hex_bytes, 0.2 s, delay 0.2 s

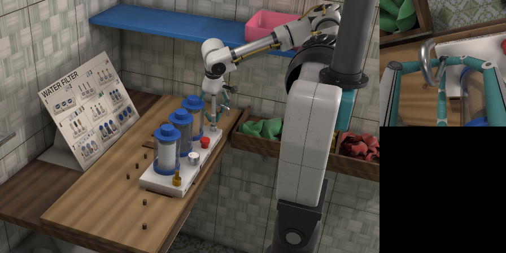R 126 831 1500, 7 98 17, -89 14 -44, 13, tips 0 -13 199, 13 5 198, -11 5 198. Base. Camera 1702, 2 50 87, 100 -5 0

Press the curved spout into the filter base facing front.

7E77C8629800800800AE08007707FB8738487FE7868507FD800800800
